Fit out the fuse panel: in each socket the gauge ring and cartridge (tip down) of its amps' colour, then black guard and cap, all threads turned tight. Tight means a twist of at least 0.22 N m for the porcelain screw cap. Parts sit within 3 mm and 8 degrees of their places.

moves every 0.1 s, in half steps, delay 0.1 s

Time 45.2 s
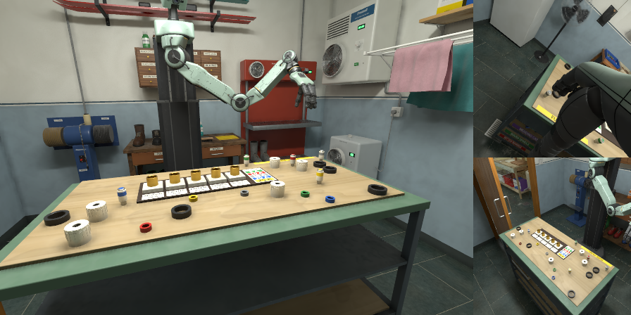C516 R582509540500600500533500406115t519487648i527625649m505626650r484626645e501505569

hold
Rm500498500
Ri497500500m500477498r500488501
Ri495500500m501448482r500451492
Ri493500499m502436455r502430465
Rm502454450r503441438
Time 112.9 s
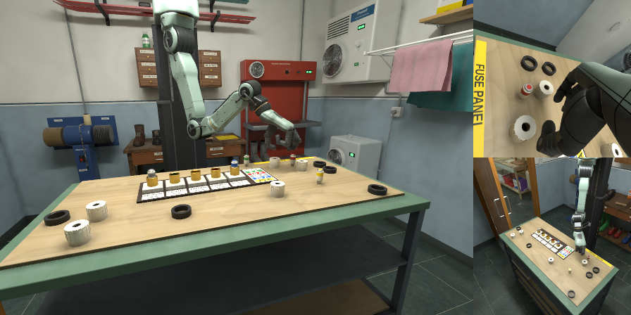C516 R541549463499600500594501467023t522527629i522586630m508552590r487548579e451534515

R563508539501488498500
R545510526
R524512514
R509508505
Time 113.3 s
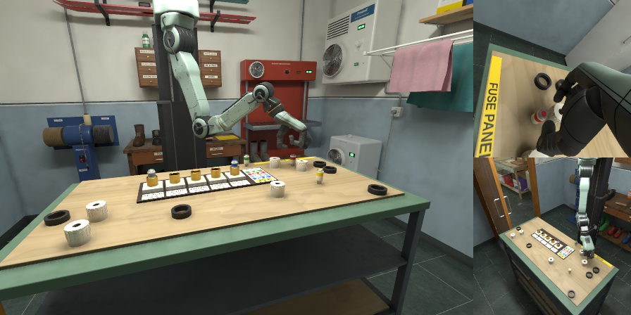C516 R553551470499600500597501474023t522527629i522586630m508552590r487549579e458532515

R502502501
hold
hold
R497512501t500504500i500497500
R496524502t500502500i500499500
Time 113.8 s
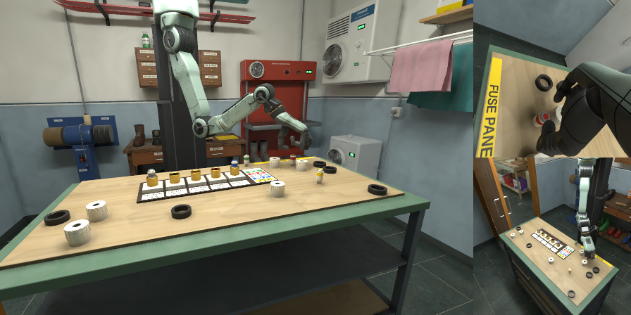C516 R554552471500600500597500474023t522527629i522586630m508552590r487549579e458532515

R496532502t500504499i500497499m500500497r500500498
R497536501t500501500i500498500m500501500r500500501
R500528500t500499500m500500501r500500501
R500518500t500502500i500497500m500500499r500500499
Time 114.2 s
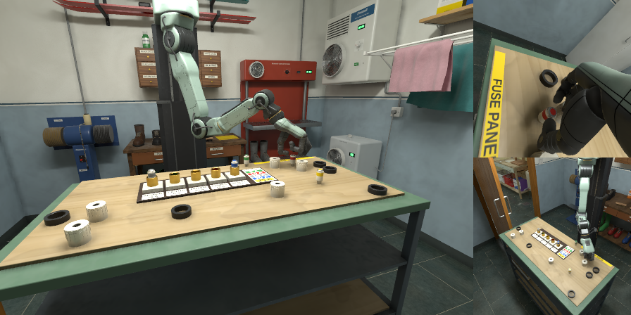C516 R553558471500600500597500474018t522530628i523583630m508553588r487548578e455533517

Rt500499500i500500501m500500501r500500501
Rt500502500i500498500m500500499r500500499
Rt500499500i500501500m500500501r500500501
R500500500
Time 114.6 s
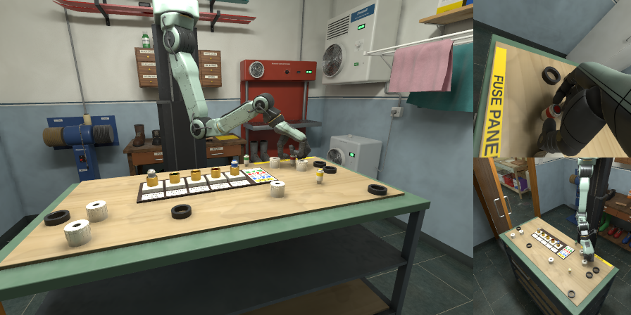C516 R553561471500600500597500474018t522530628i523582630m508553589r487548579e455533517

Rt500501500i500498500m500500501
Rt500504500i501495500
Rt500505500
Ri501495500
Ri500495500
Rt500502500i500495500
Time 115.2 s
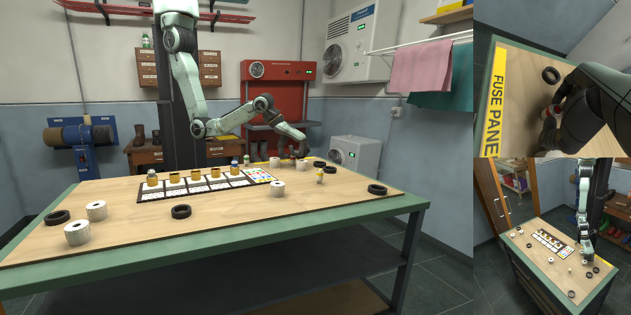C516 R553561471500600500597500474011t522535629i524577630m508553589r487548580e455533517

Rt500502500i500495500
Rt500499499i500499499
Rt500502498i500498498m500500498r500500498
Rt501504498i501496498m500500496r500500496
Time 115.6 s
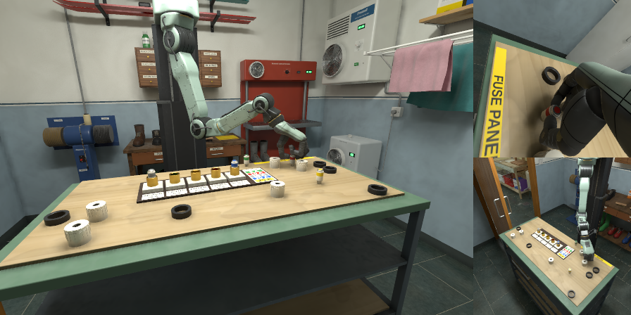C516 R553561471500600500597500474009t522535629i524573631m508553589r487548580e455533517

R500498500i501496498
R500484500t500505499i501494498m500500496r500500496
R500464500m500500496r500500497
R497440498m500500496r500500497
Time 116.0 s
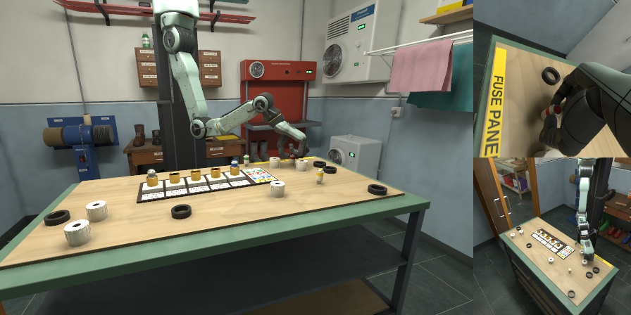C516 R553559471500600500597500474007t523537628i524573630m508553585r487549575e455533517

R493422496500502500500m500500496r500501497
R484424491500506500500m500500496r500501497
R476440486499510502500
R462466478499514502500m500500497r500501497
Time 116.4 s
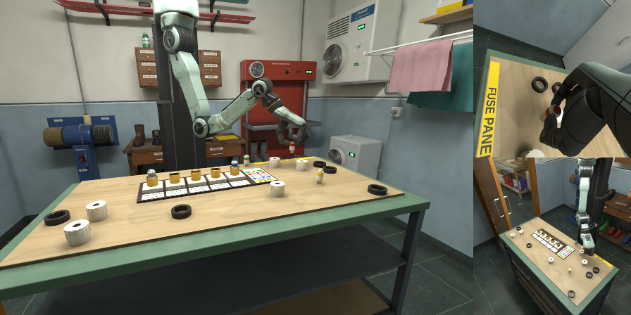C516 R552545470501600500596499472007t522537628i524573630m508553580r487549571e459531514

R447488472502518501500
R432498462502524501500m500501498r500501498
R419500455500530500500
R413500451500534500500
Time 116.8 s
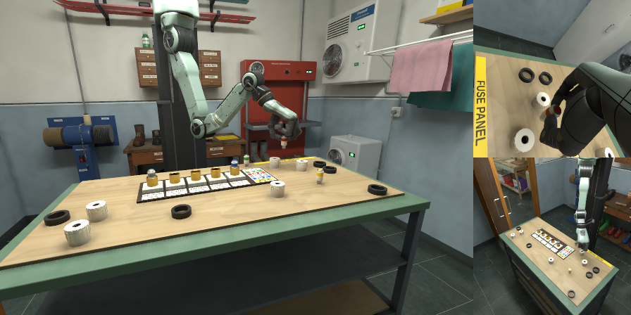C516 R540540464500600500591500459007t522537628i524573630m508553577r487550568e455533514

R413500451499534502500
R414502450499534502500
R414502450501534503500
R411500450501536503500
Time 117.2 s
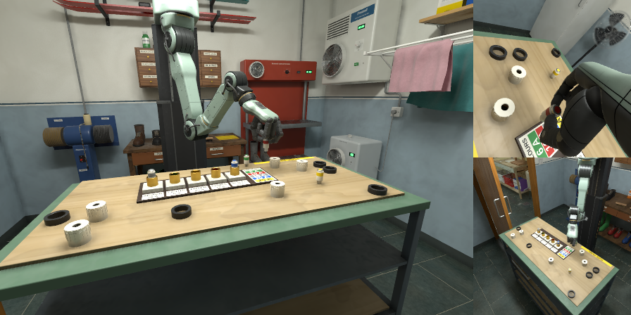C516 R521540453501600500577499437007t522537628i524573630m508554576r487551568e446535517

R413500451499534502500
R413500451499534502500
R414500450499534502500
R412502449499530502500
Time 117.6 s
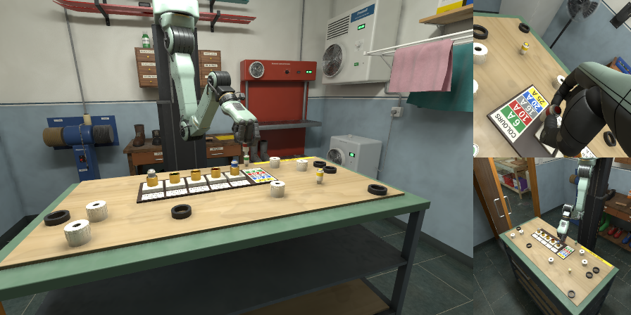C516 R501540442501600501558500419007t522537628i524573630m508554576r487551568e440536519

R414504450499524502500
R422512455499514502500
R435522464499506502500
R459526479
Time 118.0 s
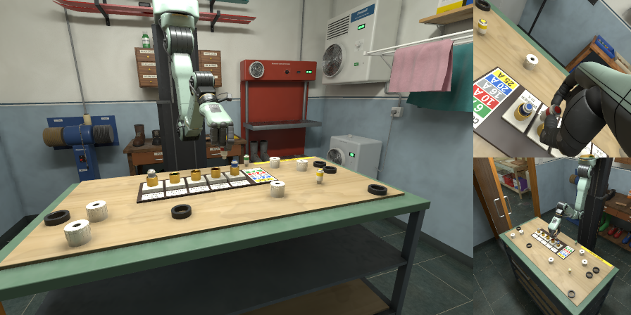C516 R483541431501600501543500410007t522537628i524573630m508554576r487551568e437536519

R483524490
R498514496
R500506500
R500502500499500502500
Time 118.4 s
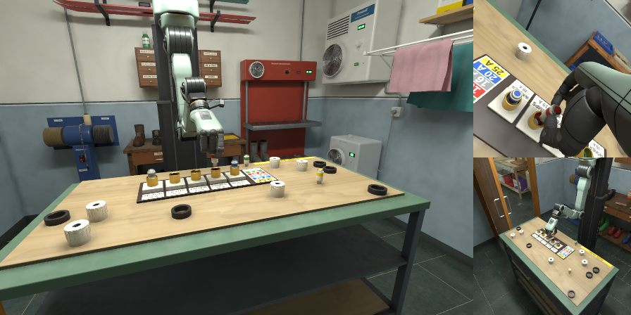C516 R477546428501600500542500409007t522537628i524573630m508554576r487551568e435536521

hold
R500500500
R500510500
R501522498
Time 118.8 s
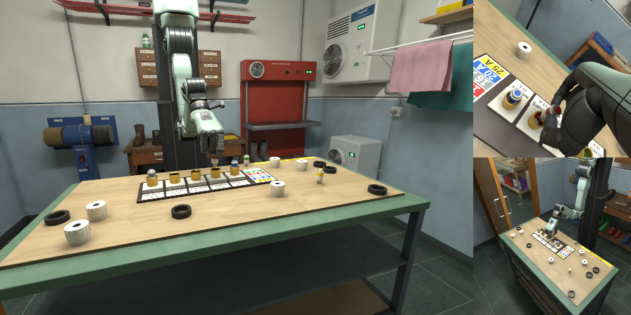C516 R477546428500600500542500409007t522537628i524573630m508554576r487551568e435536521

R501532498
R500536500
R500530500
R500518500
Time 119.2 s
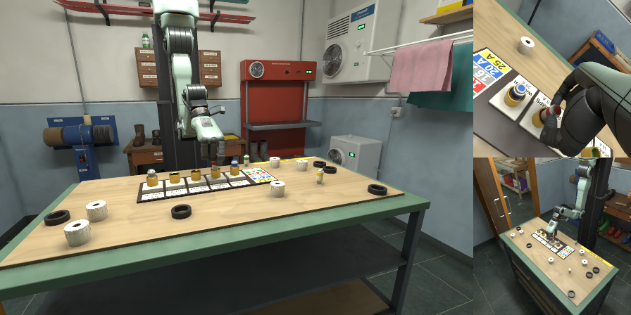C516 R477553428500600500542500409007t522537628i524573630m508554576r487551568e434537524

R500508500
hold
hold
Rt501502499i501497499
R500500500500498500500t500499500i500499500
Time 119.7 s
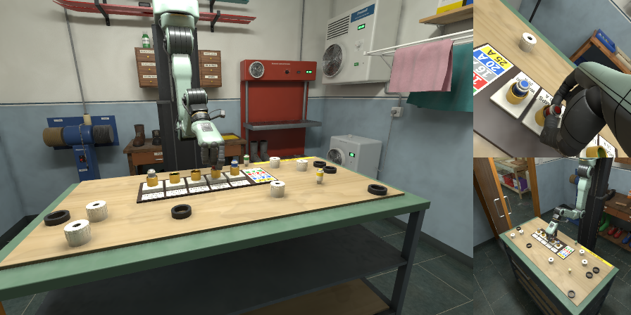C516 R477555428500600500542500409007t522537628i524573630m508554576r487551568e433537525

R500500500500496500500i500501500
R500500500500494500500
Rt500499500i500501500
R500498500500496500500t500498500i500501500
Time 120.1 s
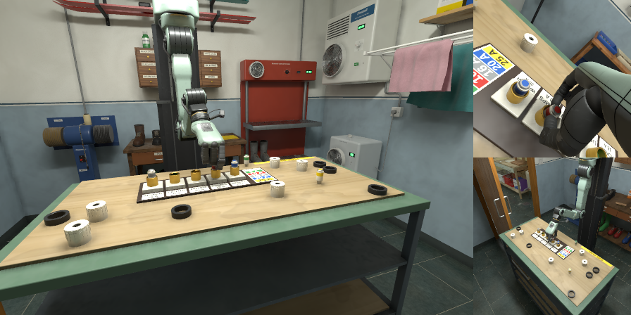C516 R477555428500600500544500410009t522535628i524574631m508554576r487551568e433537525

R502486501t500494500i499505500m500500501r500500501
R504470500t500491500i499510499m500499506r500498505
R514460499t500492501i499510499m500500507r500499506
R529458498t500497500i499507500m500500507r500499507
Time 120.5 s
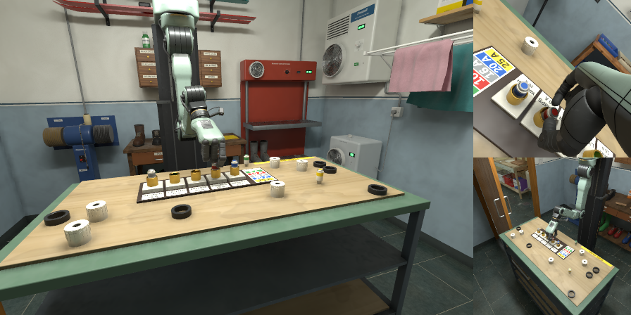C516 R478552428500600500546500411018t522529628i523579630m508553578r487550570e434537523

R551472495m500500507r500499507
R570490495m500499506
R586498495
R595500495r500500501
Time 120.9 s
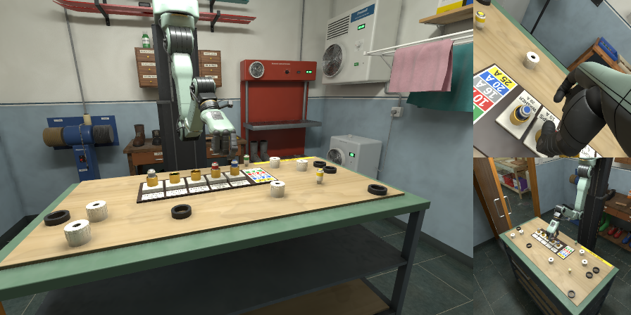C516 R488546427500600500546500411024t522526629i522586630m508553588r487548579e438536517

R598500495
R598500495
R599498493
R599498493
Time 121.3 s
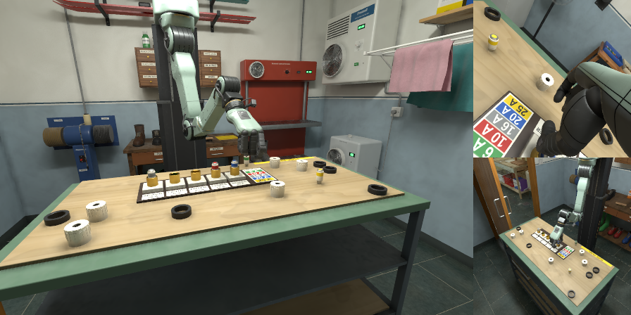C516 R510546426499600500546500411024t522526629i522586630m508552589r487548579e448533509

R598500495
R598500495499498497500
R598500495
R596500494
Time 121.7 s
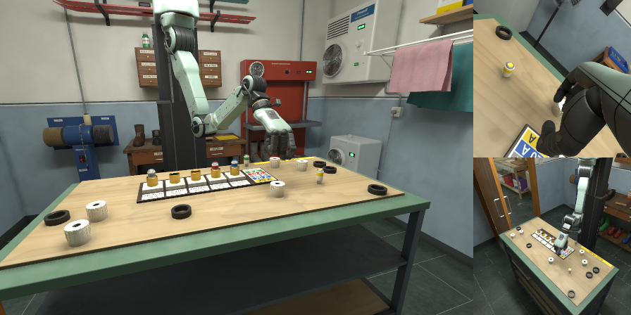C516 R532546425499600500546500411024t522526629i522586630m508552589r487548579e460528503

R597500492
R596502494
R585512494
R568522495
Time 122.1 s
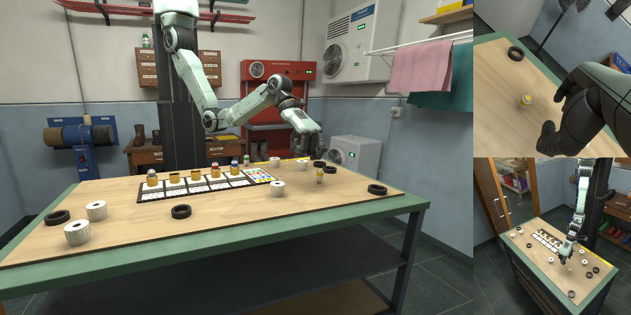C516 R554546423500600500547501412024t522526629i522586630m508552589r487548579e474521498

R541526496
R515524497
R501514498
R498504499
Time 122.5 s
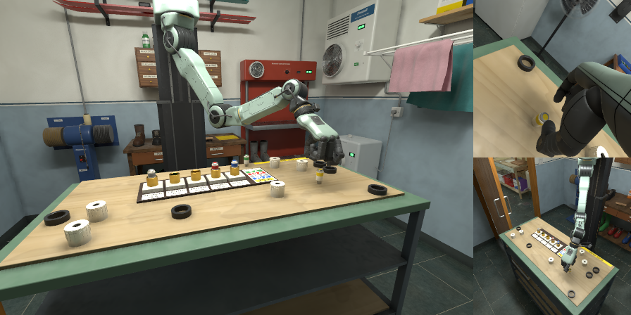C516 R564551423500600500547500412024t522526629i522586630m508552589r487548579e479517496

R498500499500500500500
hold
R500502500t500502500i500498500
R499512502t500501500i500499500
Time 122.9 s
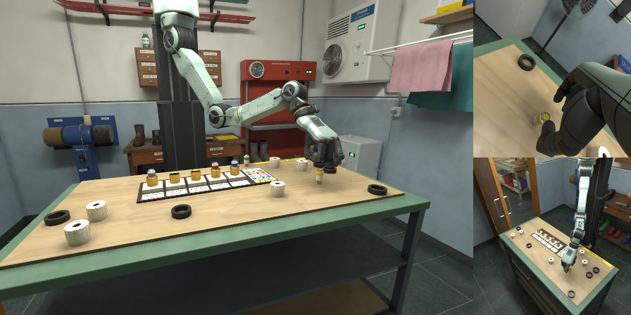C516 R564552423500600500547500412024t522526629i522586630m508552589r487548579e479517496

R496524502t500503499i500497499m500500499r500500499
R496532502t500501500i500499500m500500501r500500501
R499536502t500499500
R500528500t500501500i500498500m500500499r500500499
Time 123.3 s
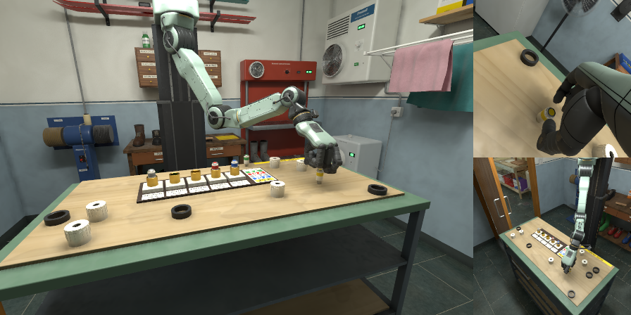C516 R564558423500600500547500412020t522529628i523584630m508552589r487548580e478518497

R500516500t500500501i500499500m500501500r500500499
R500506500t500501500m499500500
R500502500t500503499i500497499m500500499r500500499
Rt500501500i500499500m500500501r500500501
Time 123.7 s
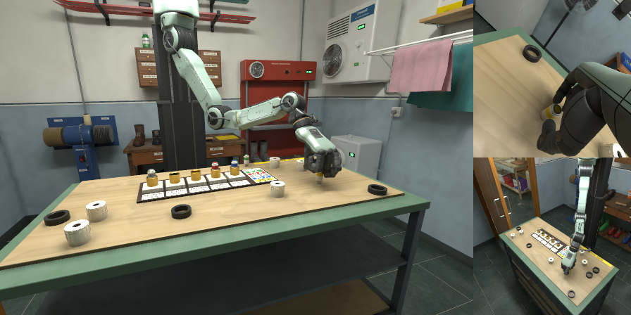C516 R564561423500600500547500412019t522529628i523582630m508553589r487548579e478519498

Rt500502500i500498500m500500499r500501500
Rt500500501m500500501r500500501
Rt500504500i501496500
Rt500504500i501496500
Rt500504500i501495501
Rt500503500i500496500
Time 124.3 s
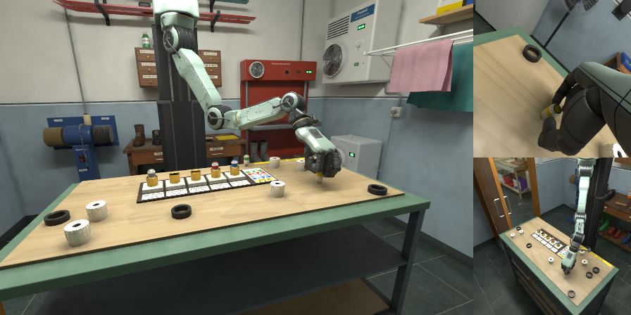C516 R564561423500600500547500412013t523533629i524578630m508552589r487548580e478519498

Ri500495500
Rt499502500i500495500
Rt500499500i500499500
Rt500501498i500498498m500500498r500500498
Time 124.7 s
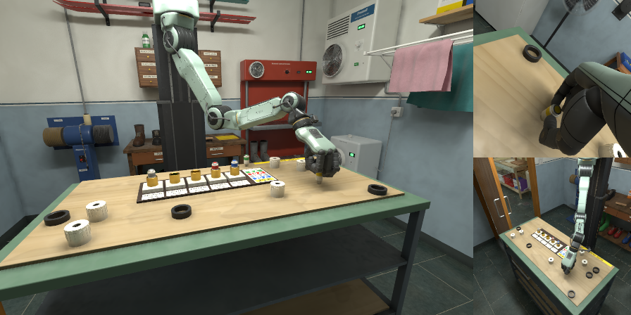C516 R564561423500600500547500412008t522536629i524574631m508552589r487548580e478519498

Rt501504497i501497497m500500496r500500496
R500496500
R500482500t500505499i501495499m500500496r500500496
R497464501m500500496r500500497
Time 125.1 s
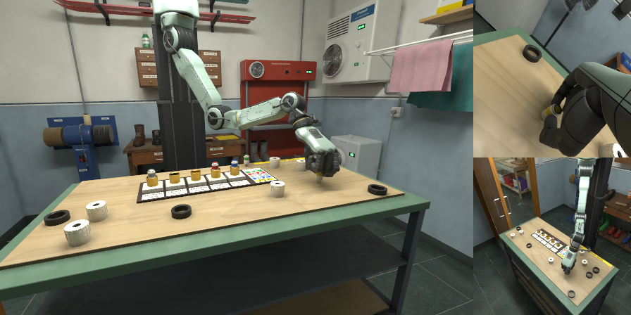C516 R564561423500600500547500412007t523537627i524573630m508553586r487548576e478519498

R488438500i501494498m500500496r500500497
R478420499t501505499m500500496r500501497
R459424499i501494497m500500496r500501497
R440442500502502501500t501506498m500500496r500501497
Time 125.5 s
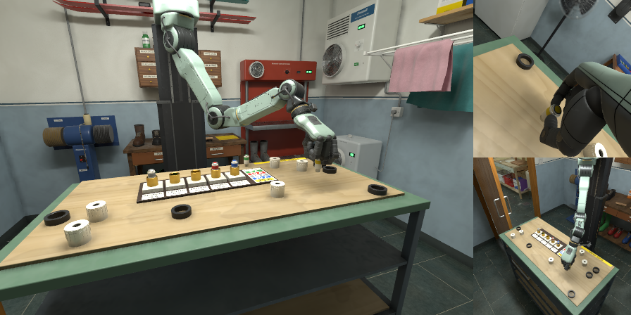C516 R561548423500600500547500412007t522537628i524573631m508553581r487549572e478518497

R418470498502506501500m500500497r500501497
R402490498502508501500m500501498
R394500499502508501500
R392502499501508503500m500501499r500502499
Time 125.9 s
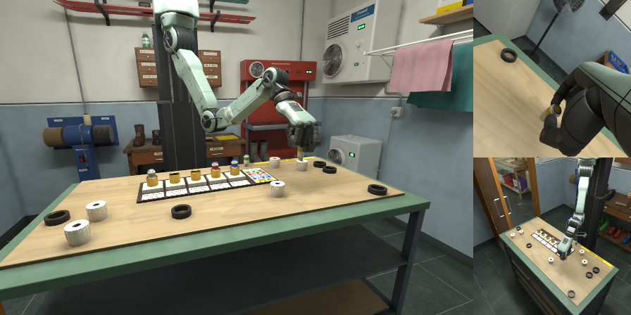C516 R545540423501600500544500410007t523537628i524573631m508553577r487550568e470523498

R392502499499506502500
R393502500500508500500
R392502499502508501500
R392502499501508503500
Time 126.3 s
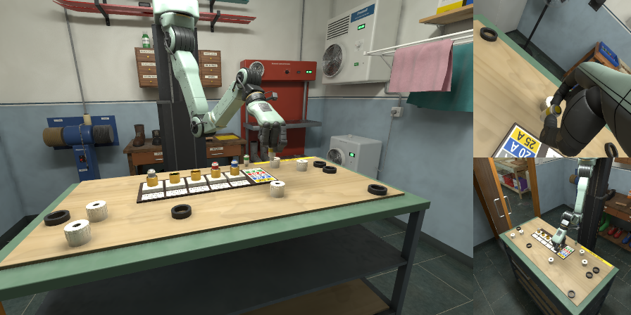C516 R521540423501600499538499408007t523537628i524573631m508554576r487552567e456530503

R392502499501508503500
R392502499501508503500
R392500499502508501500
R394500499502508501500
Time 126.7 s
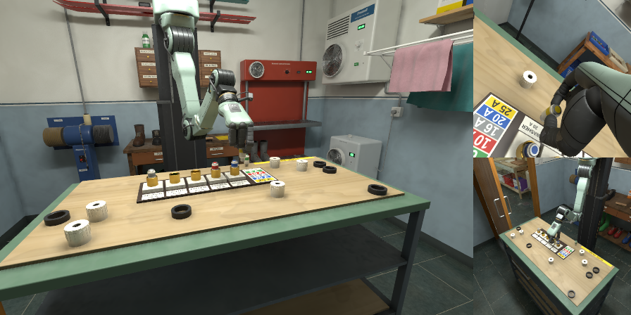C516 R497540423501600499533499406007t523537628i524573631m508554576r487552567e445533509

R394504499501506503500
R394506499501506503500
R403514499
R418522501
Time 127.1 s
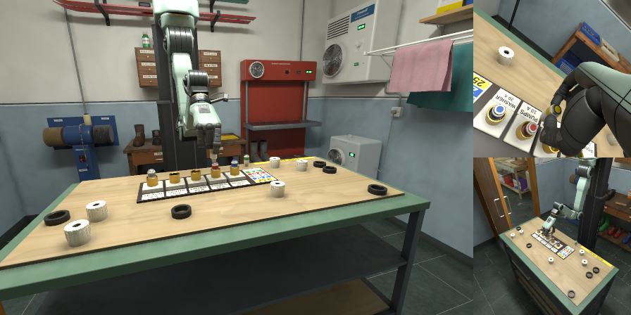C516 R474541422501600500528500404007t523537628i524573631m508554576r487552567e437535514

R449526500
R477524500
R493514500
hold
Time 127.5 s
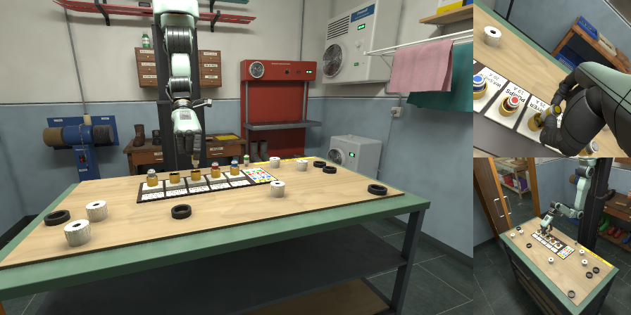C516 R461546423500600500528500404007t523537628i524573631m508554576r487552567e433536520

R500500500
hold
R500502500
R501512498
R501524498
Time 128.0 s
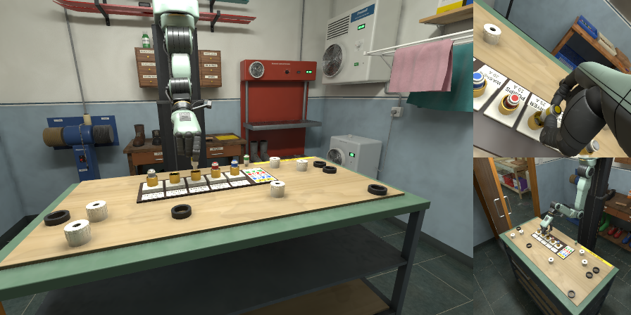C516 R461546423500600500528500404007t523537628i524573631m508554576r487552567e433536520

R500532500
R500536500
R500530500
R500518500
